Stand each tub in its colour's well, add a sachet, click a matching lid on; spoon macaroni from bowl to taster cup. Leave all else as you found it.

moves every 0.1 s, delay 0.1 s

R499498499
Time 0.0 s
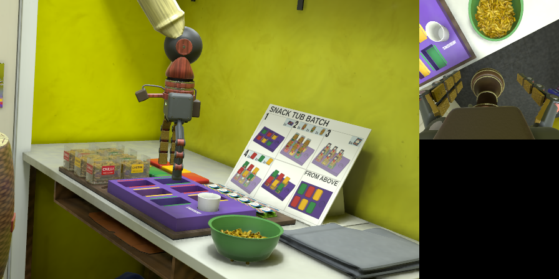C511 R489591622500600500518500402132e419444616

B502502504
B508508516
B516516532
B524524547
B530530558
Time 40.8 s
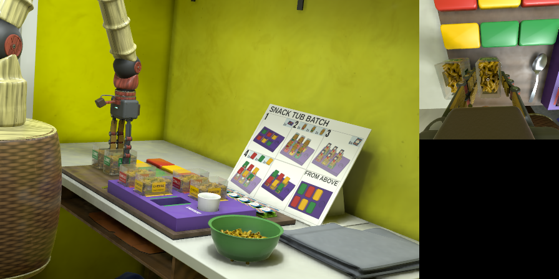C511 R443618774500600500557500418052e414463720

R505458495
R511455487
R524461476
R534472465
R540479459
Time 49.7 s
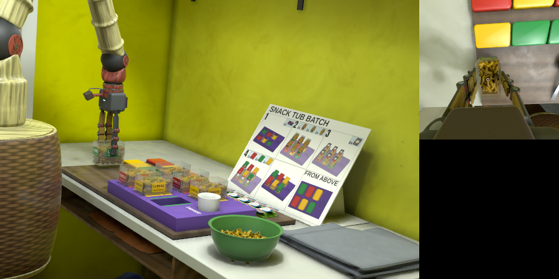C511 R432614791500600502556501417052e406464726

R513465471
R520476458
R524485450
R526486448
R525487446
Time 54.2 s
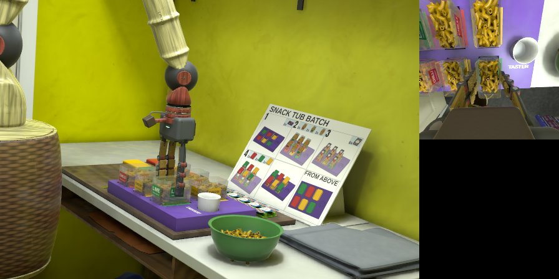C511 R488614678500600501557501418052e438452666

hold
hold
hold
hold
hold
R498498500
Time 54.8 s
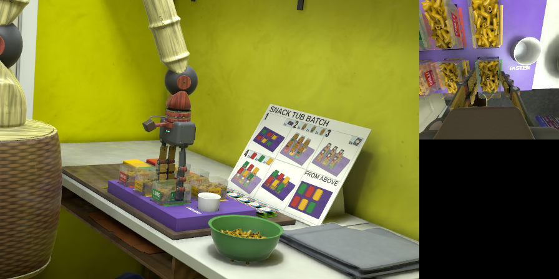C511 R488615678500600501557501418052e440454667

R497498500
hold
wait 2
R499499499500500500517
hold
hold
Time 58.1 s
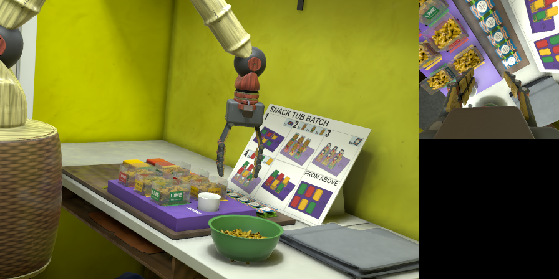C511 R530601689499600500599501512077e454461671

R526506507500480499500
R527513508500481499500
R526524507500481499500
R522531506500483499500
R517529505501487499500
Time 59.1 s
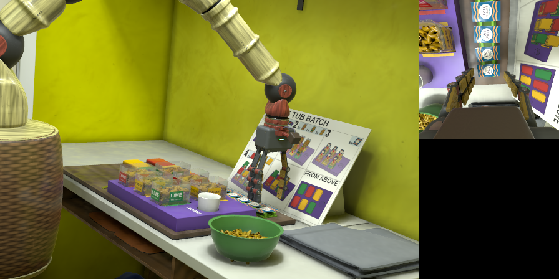C511 R550616694500600501582500557077e470481674

hold
hold
R499498501
hold
hold
R499498500
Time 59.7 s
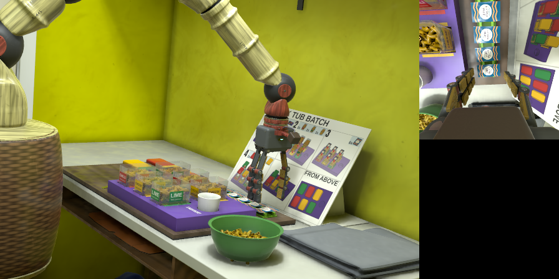C511 R550617694500600501582500557077e470481675

hold
R499499500
R497507501500499500500
R496516502
R496521502499499500500
R498519501500499500486
R499511500500499499500
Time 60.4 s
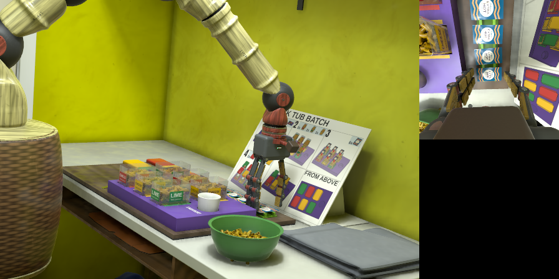C511 R550624695499600500581501558077e471485675

R499504499
R499498500
R498496501500500500483
R499496501
R499496500500500500490
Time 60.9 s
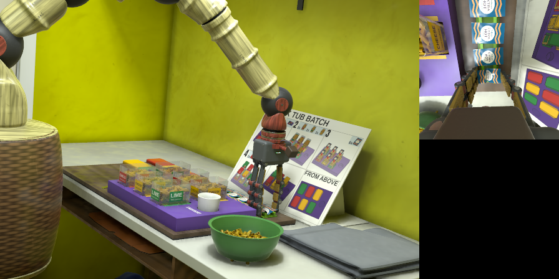C511 R550626695500600500581500559056e472487676

R499496500
R498494500500500500490
R498494500500500500497
R499494500
R499495500
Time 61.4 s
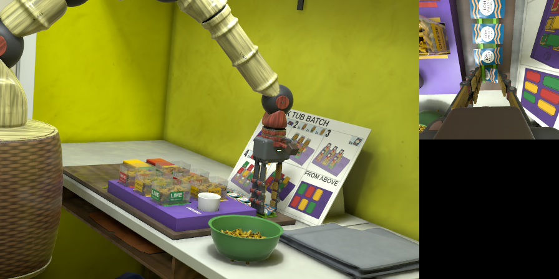C511 R550624695500600500581500559042e472486676

R499495500500500500460
R498495500500500500460
R498496500500500500460
R499496500
R499496500500500500460
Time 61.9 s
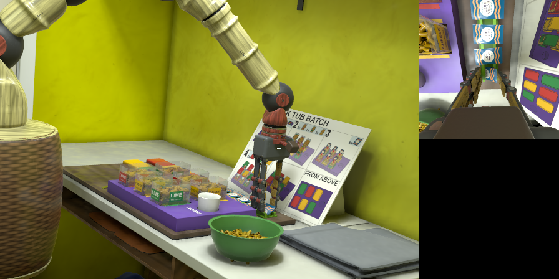C511 R550623695500600500581500559038e471485675

hold
hold
hold
hold
hold
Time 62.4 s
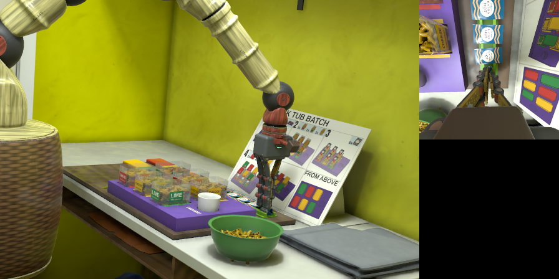C511 R550622695500600500581500559002e471485675

hold
hold
hold
R498487500
R498473500
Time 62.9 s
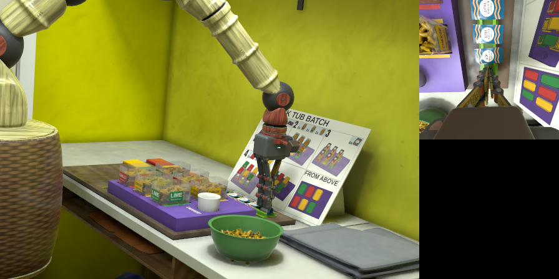C511 R550622695500600500581500559002e471485675

R497457500
R492450499
R482449496
R471453493
R459461491500501501500
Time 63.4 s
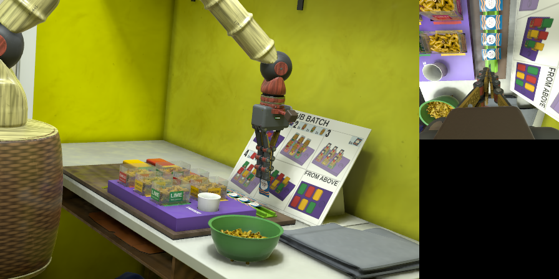C511 R545601694501600501581499559002e463471673

R453469490
R447482488
R445492487
R443498487
R444499488
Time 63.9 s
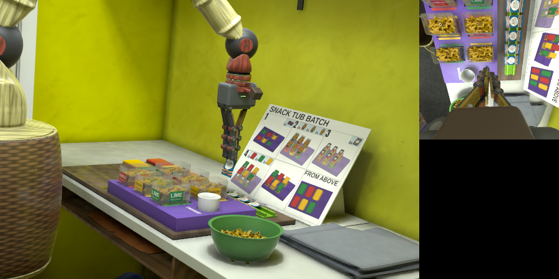C511 R521590688501600501582499558002e445452669

R444499488499501501500
R448499488
R458499490
R470499493
R485499496
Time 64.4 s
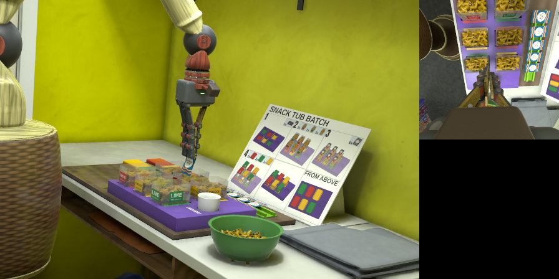C511 R496590682501600500582499557002e429443665

Re503496500
R499499499
hold
hold
hold
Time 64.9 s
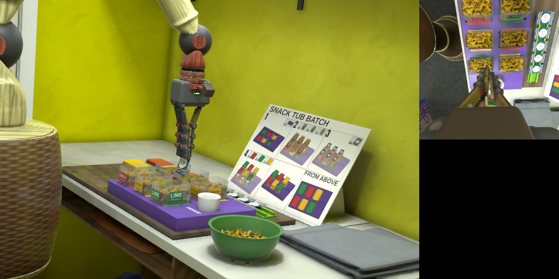C511 R494591682500600500582500557002e428442665

hold
hold
hold
hold
R499498500
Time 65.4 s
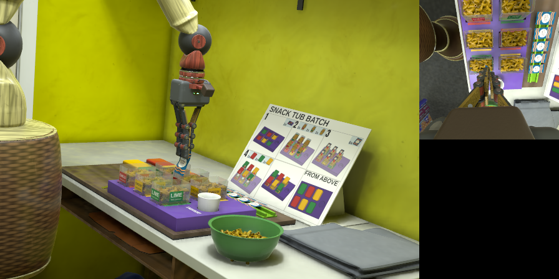C511 R494591682500600500582500557001e427442665

R499499500
R498508501
R497519502501500500500
R493525499
R490524495
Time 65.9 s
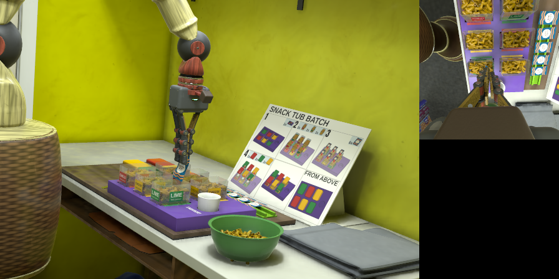C511 R493596682499600500582500557001e430444666

R487521492
R486518491500500499540
R491510494500500499540
R496503498500500500540
R500498500500500500540
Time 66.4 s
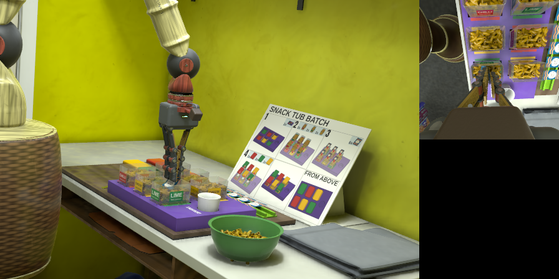C511 R488605679500600501582499557009e433447666

R500498500500500500540
R499499500500500500540
R499499500500500500540
R499498499500500500539
R499498499
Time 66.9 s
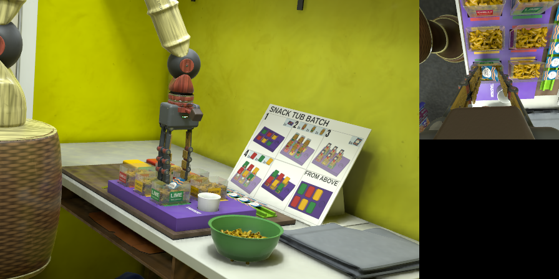C511 R488605679500600501582500557052e434448666

hold
hold
hold
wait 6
R504489501
R510481504
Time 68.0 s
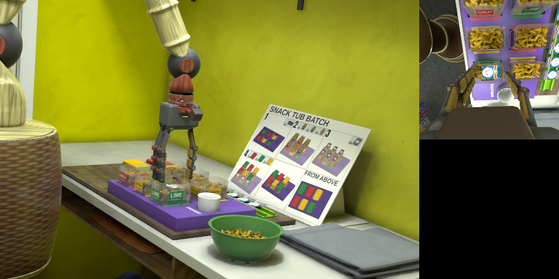C511 R488605679500600501582500557077e434447666

R524482510
R535491516
R546498521
R551501523
R552501524
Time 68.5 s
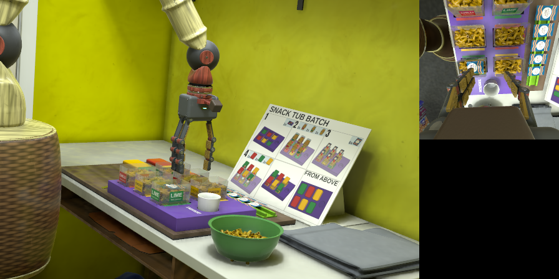C511 R502600685499600501582500557077e438449668

R551500523
R550500523
R550501523
R548504523
R544508520500500498500
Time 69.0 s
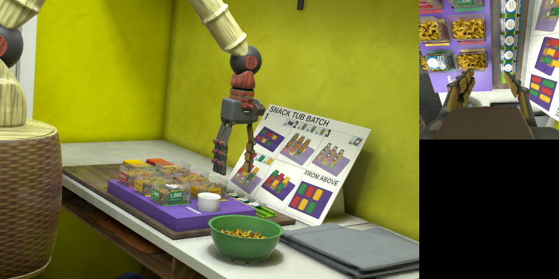C511 R529601697499600500582501557077e454462675

R531519514
R517529508
R505532503
R500526501
R498514500
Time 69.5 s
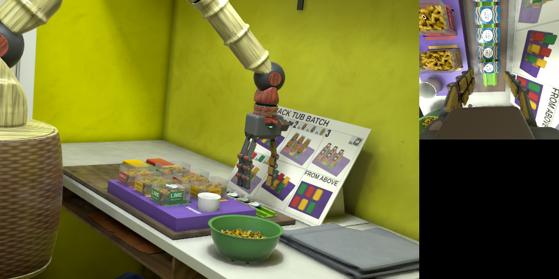C511 R543612704499600500582501557077e465476680

hold
hold
R498498500
hold
hold
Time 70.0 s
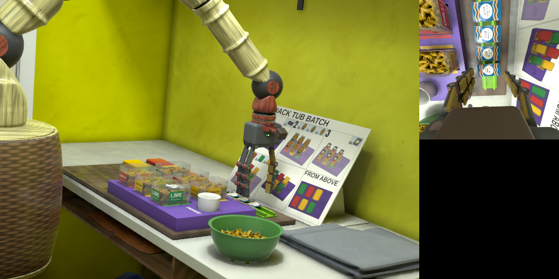C511 R543616704500600500582500557077e466478680

R498508502500498500500
R497517503500496501500
R496523502500496501500
R499519501500498500486
R499511500
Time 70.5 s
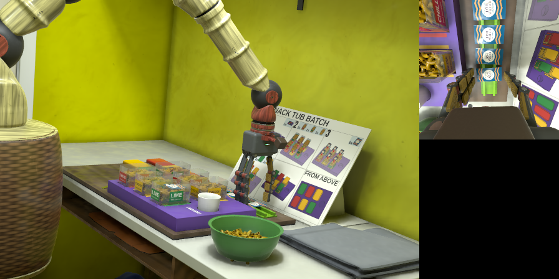C511 R543624705499600500580501561077e468483681

R499503500
hold
R498497500
R498497500500500500483
R499496500500500500490
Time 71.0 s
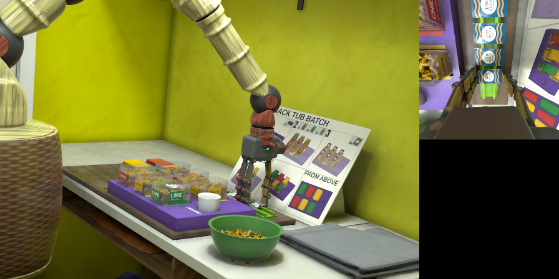C511 R543626705499600500579500561060e469485681

R499496500500500500492
R499494500500500500490
R498494500
R499494500
R499495500
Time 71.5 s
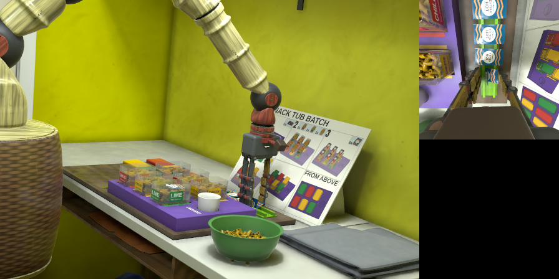C511 R543624705499600500579501561045e468484681

R499495500500500499460
R499495499500500499460
R499496500500500500460
R499496500
R499497500
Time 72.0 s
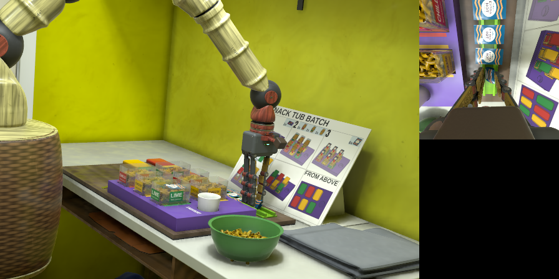C511 R543623705499600500579500561022e468482681

hold
hold
hold
hold
hold
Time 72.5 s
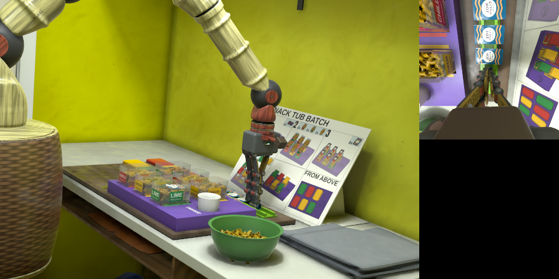C511 R543622705499600500579500561002e468482681

R499485500
R498471500
R496454499
R490447497
R480445495500501500500
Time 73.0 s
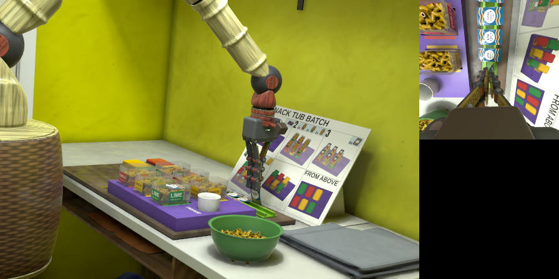C511 R542610705500600501579500561002e464476680

R467451491
R456463488500502501500
R452473487500503501500
R458486489499503501500
R469494492499502501500
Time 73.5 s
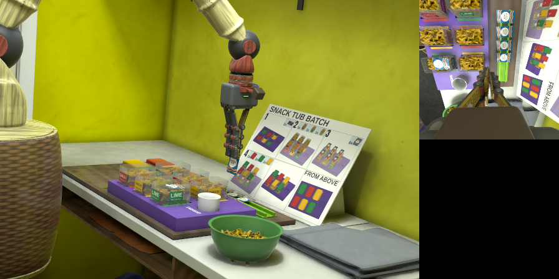C511 R524591700501600501582498558002e447455675

R482499496
hold
R499499499
hold
hold
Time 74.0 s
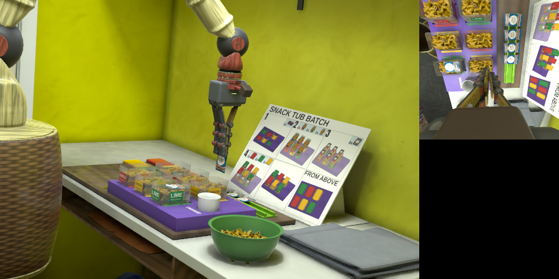C511 R518591698500600500582500557002e442451673

hold
hold
R498498500
hold
hold
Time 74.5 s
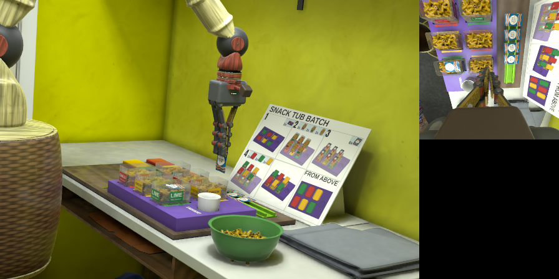C511 R517590698500600500582500557002e442451673

R499498499
hold
hold
R499509501
R497520501
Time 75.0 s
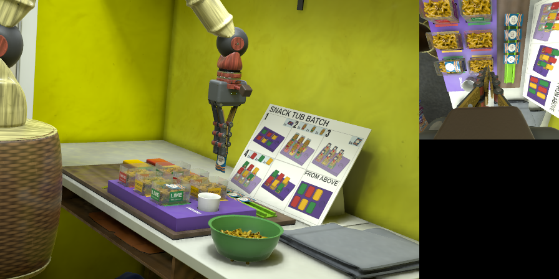C511 R518590698500600500582500557002e442451673

R492527498
R489525494
R486521491
R487517491501501500540
R492509495500501500540
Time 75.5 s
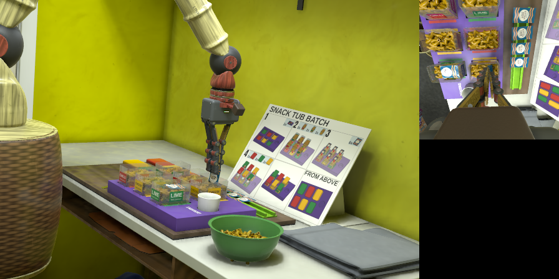C511 R513603696500600500582500557002e446456674

R497503498500500500540
R499499501500499500540
R499499500500500500540
R499498500500500500540
R499498499500500500540
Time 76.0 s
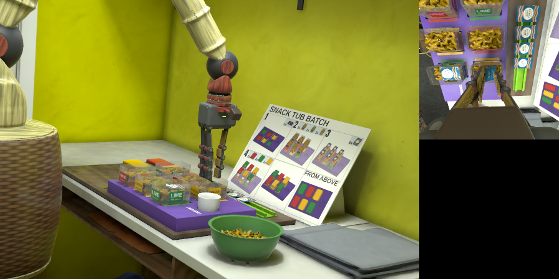C511 R512605695500600501582500557029e446457674

R499498499500500500540
R499498500500500500535
hold
hold
hold
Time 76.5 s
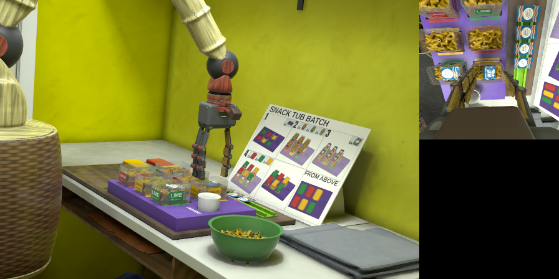C511 R512605695499600501582500557074e446457674

R499499499
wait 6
R499499500
hold
hold
hold
R503488503
R509480507
R521482517
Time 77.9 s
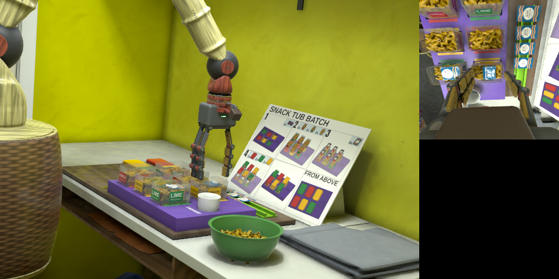C511 R512605696499600501582500557077e446456674

R531494525
R540503532
R542509533500500499500
R534521527
R522531518
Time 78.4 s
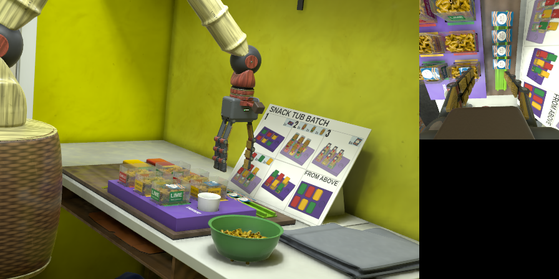C511 R529602709499600500582501557077e454464681

R511533510
R505526505
R501514502
R500504500
hold
